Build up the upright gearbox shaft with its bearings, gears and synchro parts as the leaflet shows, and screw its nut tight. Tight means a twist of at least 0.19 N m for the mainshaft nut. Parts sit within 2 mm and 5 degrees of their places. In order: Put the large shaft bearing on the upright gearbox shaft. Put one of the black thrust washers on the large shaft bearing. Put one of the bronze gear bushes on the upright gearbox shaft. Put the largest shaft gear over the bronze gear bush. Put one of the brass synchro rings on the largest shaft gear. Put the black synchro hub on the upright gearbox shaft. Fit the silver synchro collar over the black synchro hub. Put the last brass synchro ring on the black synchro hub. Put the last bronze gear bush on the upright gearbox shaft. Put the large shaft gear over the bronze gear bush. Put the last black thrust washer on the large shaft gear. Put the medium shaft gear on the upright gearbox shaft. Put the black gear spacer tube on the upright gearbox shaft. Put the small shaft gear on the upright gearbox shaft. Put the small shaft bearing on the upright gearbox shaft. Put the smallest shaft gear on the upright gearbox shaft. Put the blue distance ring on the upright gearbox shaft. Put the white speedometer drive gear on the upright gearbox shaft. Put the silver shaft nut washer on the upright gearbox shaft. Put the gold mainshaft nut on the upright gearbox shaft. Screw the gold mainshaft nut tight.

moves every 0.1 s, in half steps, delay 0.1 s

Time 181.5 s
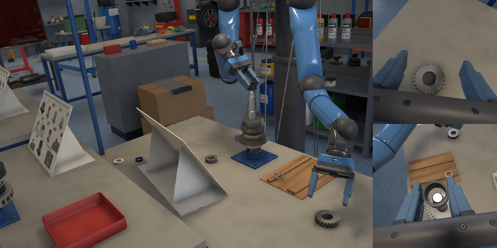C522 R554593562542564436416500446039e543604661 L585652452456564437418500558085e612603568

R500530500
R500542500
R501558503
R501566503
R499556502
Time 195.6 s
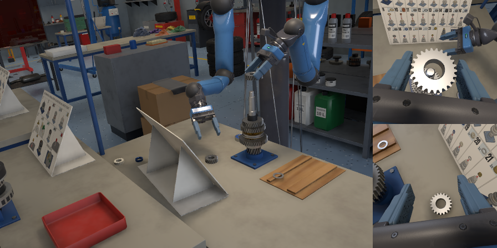C522 R508642564520564426403500474071e537611677 L554583564426564482477500597070e626605620

L524522505
L506528502500502500500
L478530496
L458528492
L456520491
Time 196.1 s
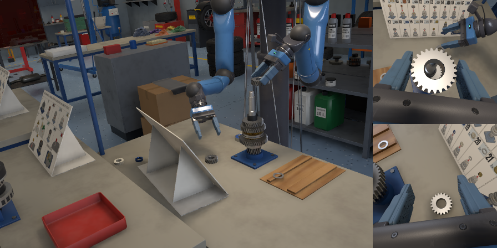C522 R508642565520564426403500474071e537611677 L557590565425564483477500597070e630607625

L466510493
L482502497
hold
hold
hold
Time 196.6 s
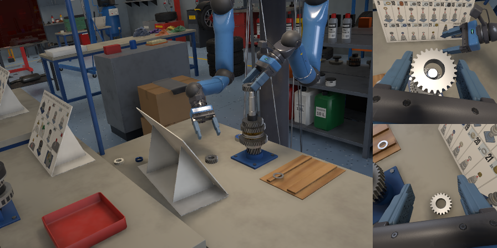C522 R508642564520564426403500474071e537611677 L550593563426565483477500597070e627607625

L499498502
L499502502
L499510502
L499520502
L501530503
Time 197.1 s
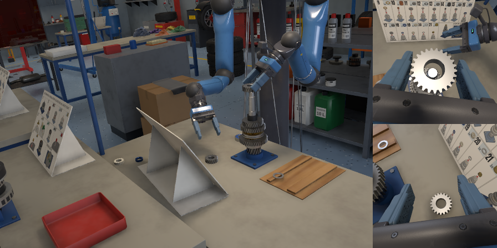C522 R508642565520564426403500474071e537611677 L549595563426565483477500597070e628607625

L502546501
L502564501
L502562501
L502546501
L501526503
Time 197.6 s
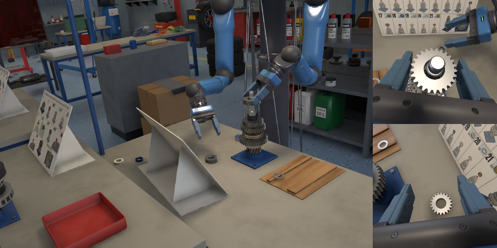C522 R508642565520564426403500474071e537611677 L549609563425564483477500597070e632609632

L501510503
hold
hold
L502504501
L502510501
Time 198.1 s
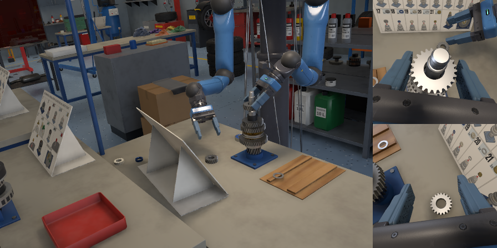C522 R508642565520564426403500474071e537611677 L549613564426564483477500597070e633609634

L502514501
L502516501
L502522501
L502522501
L499512502
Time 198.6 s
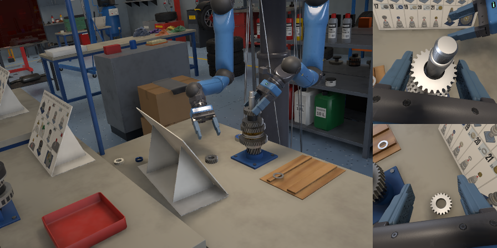C522 R508642565520564426403500474071e537611677 L550619563426565483477500597070e635610635

hold
L502498501
hold
hold
hold
L499498502500502500516
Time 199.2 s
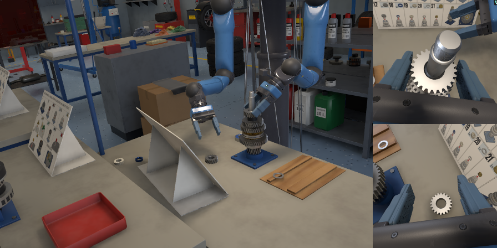C522 R508642565520564426403500474071e537611677 L550620563426564483477500597070e635610636

hold
L502498501500500500500
hold
hold
hold
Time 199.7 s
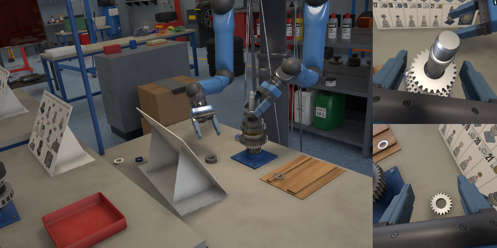C522 R508642565520564426403500474071e537610677 L550620563425564483478500597086e635610636

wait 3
L511492504
L525482508
L539476509
L548476515
L543482528500506500500
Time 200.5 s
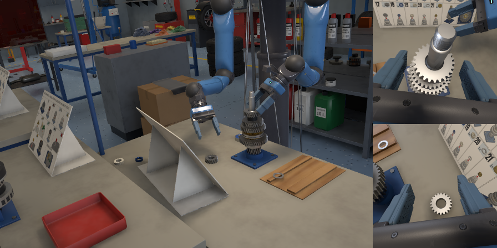C522 R508642565520564426403500474071e537611677 L555616565425564483478500597086e637610638

L536492545500514500491
L528506565500520500500
L517520582500528500500
L499534588500532500500
L481546585500534500500
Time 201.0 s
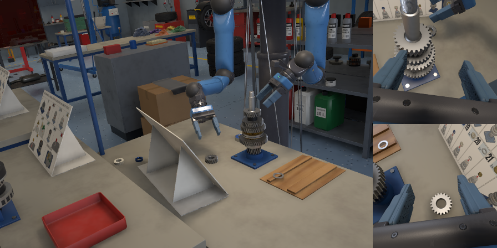C522 R508642565520564426403500474071e537611677 L564616579424564494493500600081e643611648

L466556575502536501500
L456562567503536499500
L453568563500536500500
L455572559500536500500
L456574556500534500500
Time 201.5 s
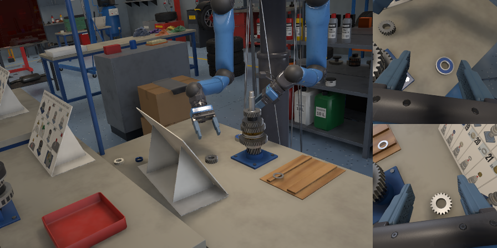C522 R508642565520564426403500474071e537611677 L555632600426564520526500596077e645611651

L460576551500534500500
L465576544500530500500
L471574536500526500500
L480562522500516500500
L492542510500508500500
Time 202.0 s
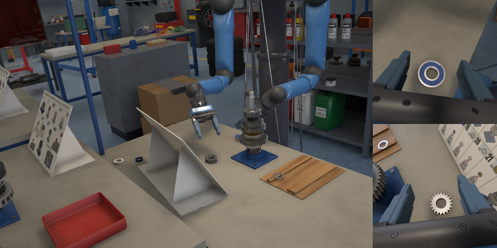C522 R508642565520564426403500474071e537611677 L545653614436564541554500584077e640611645

L499522504
hold
hold
hold
hold
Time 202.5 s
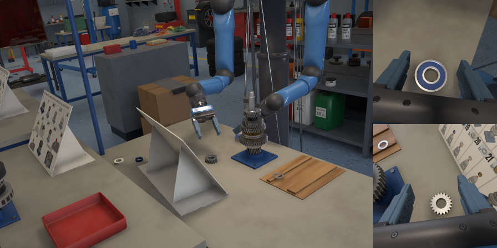C522 R508642565520564426403500474071e537611677 L544659615437564543557500582077e639611644

hold
hold
L500500500
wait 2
L498518499
L501534498
L501534498
L500528500
L500524500
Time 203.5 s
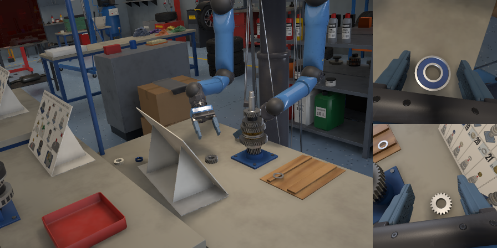C522 R508642565520564426403500474071e537611677 L544665615437564544557500582077e638611643

L502518501
L500510500
hold
hold
L502500501500500500472
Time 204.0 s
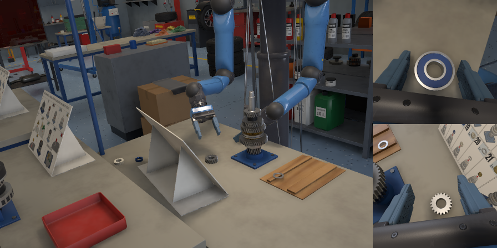C522 R508642565520564426403500474071e537611677 L544669615437564543557500582077e637611642

hold
hold
hold
hold
hold
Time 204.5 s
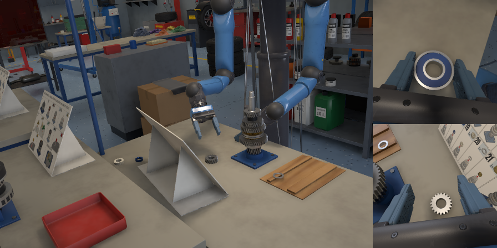C522 R508642565520564426403500474071e537611677 L544669615437564543557500582061e637611642

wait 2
L500484500
L500466500
L499452497500498500500
L500440496500496500500
L500424485500492500500
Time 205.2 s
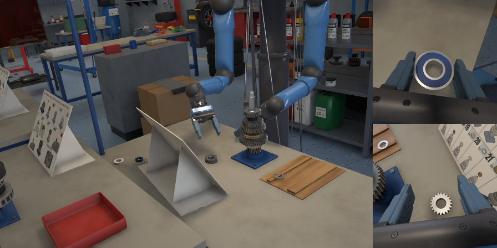C522 R508642565520564426403500474071e537611677 L544663615437565543556500583061e638611643

L500412474502486501500
L498406467502482501500
L500406463500480500500
L500406463500476500500
L500406463499474502500
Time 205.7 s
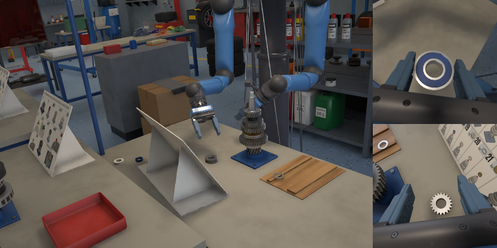C522 R508642565520564426403500474071e537611677 L544637606431565532542500591061e640611644

L502406462499472502500
L503406460500470500500
L502408458500468500500
L504410452500468500500
L506416447500466500500
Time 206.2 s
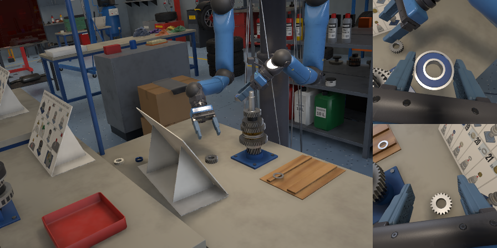C522 R508642565520564426403500474071e537610677 L544611595425565511514500599061e637611641

L509422439500466500500
L513434430499468502500
L516450422499470502500
L517470420500476500500
L516486422500484500500
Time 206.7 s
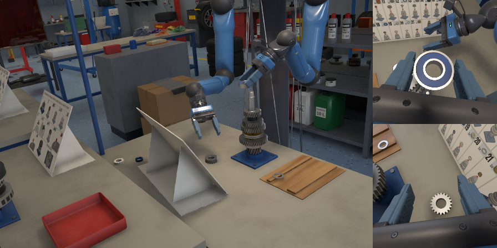C522 R508642565520564426403500474071e537611677 L547593576424564488484500599061e630609631

L513498436500492500500
L508504458498496499500
L504504480
hold
hold
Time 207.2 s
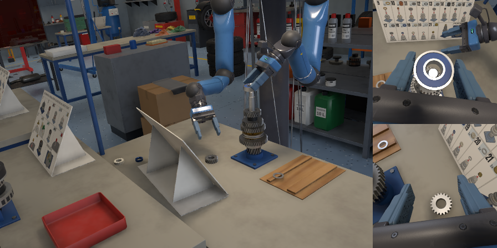C522 R508642564520564426403500474071e537611677 L550593563426565483478500598061e627607624

hold
hold
L502506501
L501514503
L501518503
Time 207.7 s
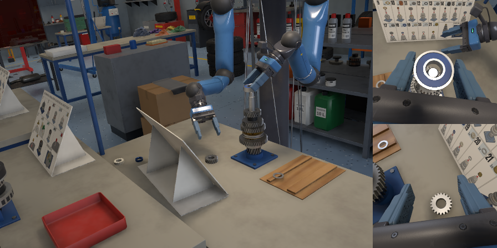C522 R508642565520564426403500474071e537611677 L550595563426565483478500598061e627607625

L501518503
L501516503
L502516501
L500518500
L500518500
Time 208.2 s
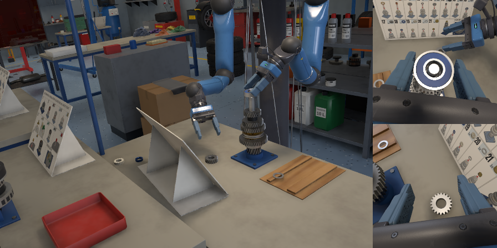C522 R508642565520564426403500474071e537611677 L550600564426565483478500598061e629608628

L502524501
L502532501
L499542502
L499546502
L502542501
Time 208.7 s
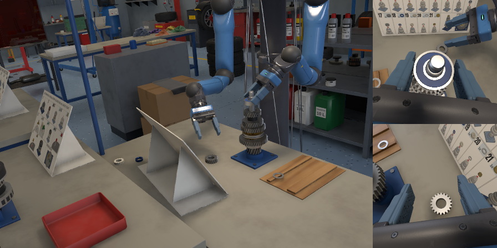C522 R508642565520564426403500474071e537611677 L550609564426565483478500598061e632609632

L502534501
L500518500
hold
hold
L500500500500500500516
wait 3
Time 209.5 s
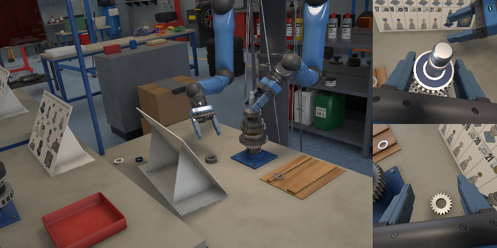C522 R508642565520564426403500474071e537610677 L550615564426565483478500598061e634610635

hold
hold
hold
hold
R500504500 L513492505
R500512500 L527484508
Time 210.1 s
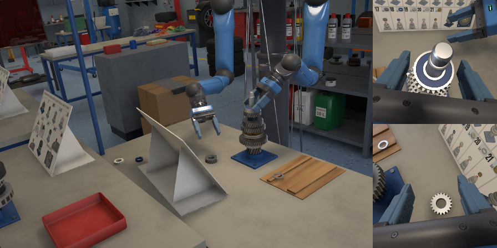C522 R508642565520564426403500474071e537611677 L550615564426565483478500598077e634610634

R500516500 L539476509
R502516501 L546472508
R503518499 L548480500500498500500
R501522498 L546490486502496501478
R501526498 L545506464502492501500
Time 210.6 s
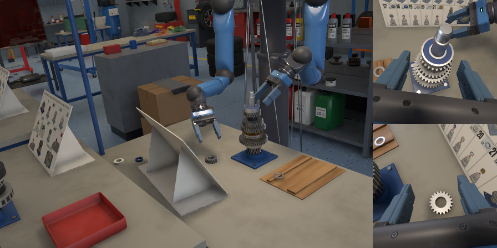C522 R508647564520564426403500474071e537611677 L562610565426564482477500597077e637610637

R501528498 L539520445500490500500
R500528500 L527534431500490500500
R500524500 L511544423498488499500
R500522500 L498552419498488499500
R500520500 L488558422500490500500
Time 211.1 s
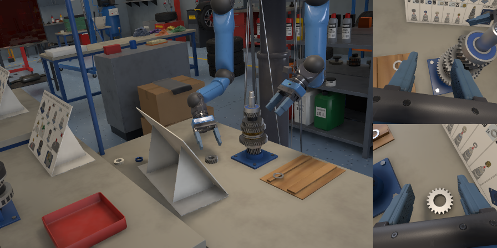C522 R508655564520564426403500474071e537610677 L569618547427564475468500595055e637609632

R500516500 L482556426500492500500
R500514500 L481548434498492499500
R500510500 L483538450
R499508502 L487526467498496499500
L493512484
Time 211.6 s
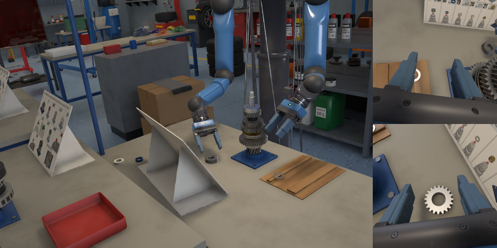C522 R508659564520564426403500474071e536610676 L564631530429564471462500593055e633607621

hold
L500498500
hold
R500502500
R501518498
